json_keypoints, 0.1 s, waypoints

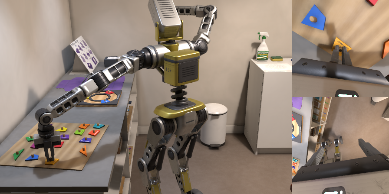R 394 -249 355, 0 0 -100, 0 -100 0, 110. L -73 764 29, 5 -2 -100, -30 -95 0, 11. Base. Camera -1405 1116 794, 78 -51 -35, -56 -83 -3
{"right": {"points": [394.1, -248.9, 474.8, 394.1, -184.0, 354.7, 394.0, -314.0, 354.8]}, "left": {"points": [-79.6, 766.7, 148.6, -78.1, 749.5, 28.9, -68.8, 778.8, 28.8]}, "base": [0.0, 0.0, 0.000]}

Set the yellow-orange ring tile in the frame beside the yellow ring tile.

{"right": {"points": [394.0, -249.0, 474.9, 394.0, -184.1, 354.9, 394.0, -314.1, 355.0]}, "left": {"points": [-78.9, 766.6, 168.0, -76.3, 754.7, 48.2, -70.3, 773.8, 48.1]}, "base": [0.0, 0.0, -0.001]}
